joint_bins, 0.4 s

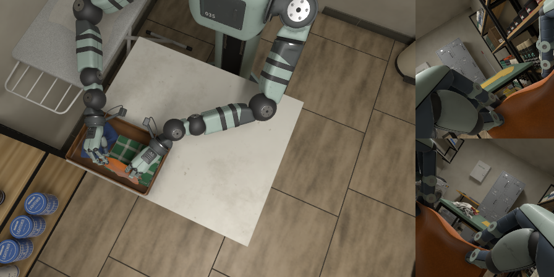R joints 61 50 104 86 0 10 -89, 675 -176 148, 51 45 -74, 78 12 61, 2, tips 13 29 106, 19 42 106, 5 44 106, -9 37 46. L joints 52 8 115 75 -12 37 -115, 673 -84 151, 55 -41 -73, -79 3 -62, 1, tips 12 -28 106, 20 -42 106, 1 -42 106, -9 -36 47. Torso joints 760. Base. Camera 699 209 1065, -24 -11 -96, -41 91 -1

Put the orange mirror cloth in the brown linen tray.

126 125 126 122 124 124 127 0 128 128 128 128 128 128 128 128 128 128 128 128 128 126 125 121 125 123 129 0 128 128 128 128 128 128 128 128 128 128 128 128 128 128 128 128
